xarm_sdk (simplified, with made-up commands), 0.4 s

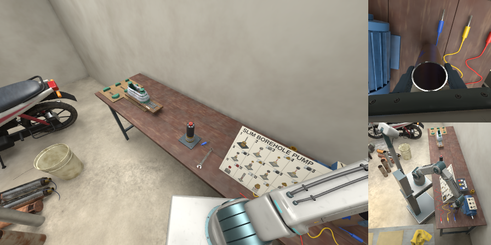R 151 -552 139, 0 1 -100, -94 35 0, 58. Base. Camera 4 153 794, 68 5 -73, 6 -100 0
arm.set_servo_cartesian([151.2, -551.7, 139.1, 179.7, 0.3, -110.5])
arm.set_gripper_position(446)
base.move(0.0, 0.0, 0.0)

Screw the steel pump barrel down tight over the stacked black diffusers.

arm.set_servo_cartesian([128.1, -482.6, 202.1, 179.8, 0.1, -102.1])
arm.set_gripper_position(368)
